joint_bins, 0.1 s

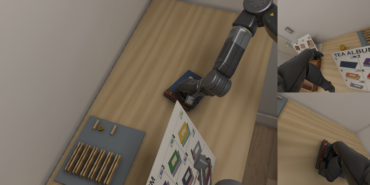R joints 104 75 -123 126 -138 85 -61, 392 -406 20, 1 0 -100, 52 -85 1, 5, tips 17 32 106, 18 60 107, 7 44 73, -10 40 65, -21 39 58. L joints 91 27 -45 86 50 -106 38, 588 170 319, 0 0 -100, -100 0 0, 96, tips 15 12 123, 21 -106 124, 4 -106 125, -13 -107 122, -28 -104 102. Torso joints 244. Base. Camera 649 405 1116, -6 -63 -78, -99 13 -2

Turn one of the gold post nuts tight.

124 119 134 119 146 141 152 0 128 128 128 127 128 129 128 128 127 128 128 127 128 128 127 128 128 128 128 128 128 128 255 128 128 128 128 128 128 128 128 128 128 128 128 128 128 128 128 128 128 128
